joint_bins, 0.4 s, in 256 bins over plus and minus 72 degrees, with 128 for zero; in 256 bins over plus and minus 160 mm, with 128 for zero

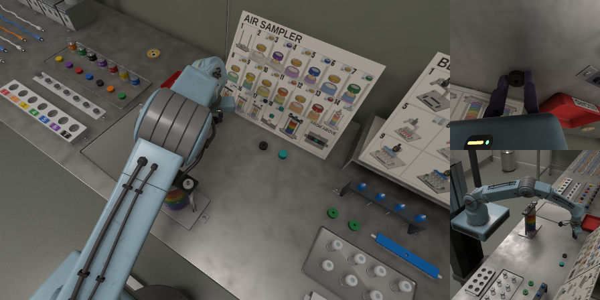R joints -6 62 20 65 -40 65 -30, 696 177 18, 1 0 -100, -65 76 0, 27. Torso joints 552. Base. Camera 285 -125 664, 45 26 -86, 55 -83 4

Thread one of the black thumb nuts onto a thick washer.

128 128 128 128 128 128 128 79 128 128 128 128
